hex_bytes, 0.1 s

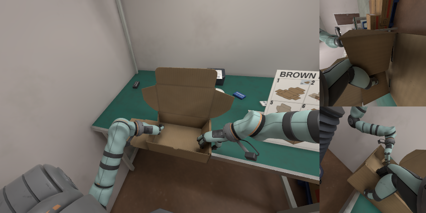R 145 491 249, -8 100 3, -95 -9 31, 23, tips 13 22 104, 18 57 105, 3 58 105. L -59 493 369, 25 64 73, -95 2 30, 0, tips 10 -35 103, 17 -44 106, 3 -43 104. Base. Head 34 35. Camera 1313, -7 69 72, 99 10 0

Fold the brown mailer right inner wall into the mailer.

800800800800800800A768008008008048167FA800800800800800800800800800FFF800800800800800800800800800800800800800800
